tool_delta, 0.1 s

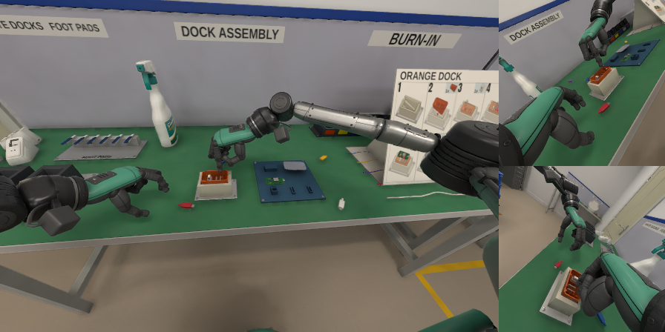R -69 300 348, -27 96 -8, -96 -28 -8, 0, tips 21 44 80, 18 47 124, 6 44 74, -10 40 66, -22 39 60. L -225 332 260, 26 94 22, -36 31 -88, 52, tips 15 -13 124, 24 -80 125, 6 -81 125, -10 -40 66, -21 -39 59. Base. Head -14 33. Camera 391, 2 64 77, 100 -3 0

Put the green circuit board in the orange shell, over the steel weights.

R500500500t498492526i497528504m499500500r500500500l500500500 L500500500500500500499t500500500i500500500m500499500r500501500l500500500 B500500500 E500500
